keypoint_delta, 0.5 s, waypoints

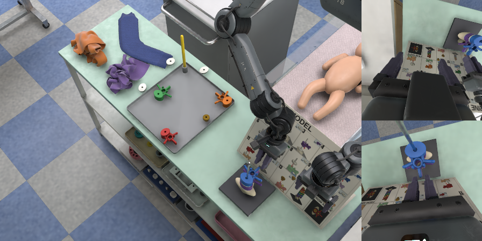R 192 1365 642, -25 94 -24, -68 1 74, 19. L 323 1268 477, 0 100 0, -68 0 73, 94. Base. Camera 1504, -6 85 52, 100 7 0

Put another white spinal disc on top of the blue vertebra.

R443479610520502481480501525 L500500500 B500500500
